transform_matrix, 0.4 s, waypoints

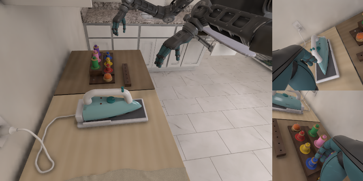R 436 -472 201, -4 4 -100, 91 42 -2, 62, tips 15 8 125, 24 85 125, 6 85 125, -10 40 66. L 395 60 254, 0 0 -100, -100 0 0, 96, tips 15 12 123, 21 -106 124, 4 -106 125, -13 -107 122. Base. Camera 778 494 567, -34 -65 -68, -91 42 6
right matrix: -0.415 0.909 -0.043 0.436 0.908 0.417 0.044 -0.472 0.058 -0.021 -0.998 0.201; gripper: 0.062; thumb: 0.015 0.008 0.125; index: 0.024 0.085 0.125; middle: 0.006 0.085 0.125; ring: -0.010 0.040 0.066
left matrix: -0.005 -1.000 0.003 0.395 -1.000 0.005 -0.005 0.060 0.005 -0.003 -1.000 0.254; gripper: 0.096; thumb: 0.015 0.012 0.123; index: 0.021 -0.106 0.124; middle: 0.004 -0.106 0.125; ring: -0.013 -0.107 0.122
base: 0.000 0.000 0.000

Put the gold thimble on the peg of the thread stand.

done
